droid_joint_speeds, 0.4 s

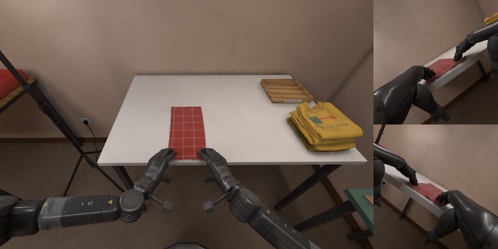R joints 6 33 -42 116 -26 -31 62, 438 -69 760, 51 33 -79, 78 20 59, 96, tips 15 -13 123, 21 106 124, 4 106 126, -12 107 121, -28 104 102. L joints 46 45 -93 116 -39 -54 107, 437 65 760, 51 -32 -80, -79 19 -58, 96, tips 15 12 123, 21 -105 124, 4 -106 125, -13 -107 122, -28 -103 103. Torso joints 257. Base. Head 0 42. Camera 110 0 1347, 69 0 -72, 0 -100 0

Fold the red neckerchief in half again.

[-0.42, -0.35, 0.41, -0.18, -0.77, 0.64, 0.25, 0.00, 0.000, 0.000, 0.000, 0.000, 0.000, 0.000, 0.000, 0.000, 0.000, 0.000, 0.000, 0.000, 0.000, 0.000, 0.000, -0.23, -0.05, 0.01, -0.18, -0.70, -0.06, 0.33, 0.00, 0.000, 0.000, 0.000, 0.000, 0.000, 0.000, 0.000, 0.000, 0.000, 0.000, 0.000, 0.000, 0.000, 0.000, 0.000, 0.000, 0.000, 0.000, 0.000, 0.00, 0.00]
